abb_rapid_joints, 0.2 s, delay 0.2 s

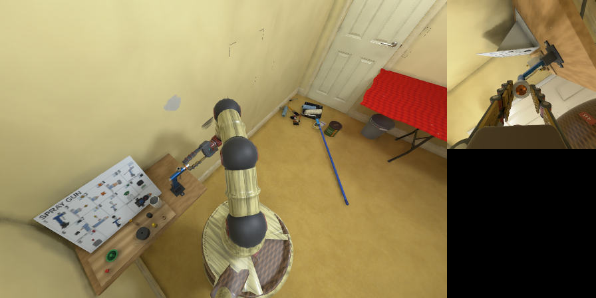R joints 43 49 36 73 53 102 -39, 482 -128 150, 8 100 -2, -56 3 -83, 40. Torso joints 273. Base. Camera 24 128 957, 37 -47 -80, -78 -62 0
MoveAbsJ [43.3,48.9,36.2,73.3,52.8,102.0,-39.4], vmax, fine, tool0;
g_MoveTo 39.9;
Set_torso [273.4];
Set_base [0.0,0.0,0.0];

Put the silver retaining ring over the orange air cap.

MoveAbsJ [42.8,48.4,36.5,74.0,53.2,101.6,-39.8], vmax, fine, tool0;
g_MoveTo 30.4;
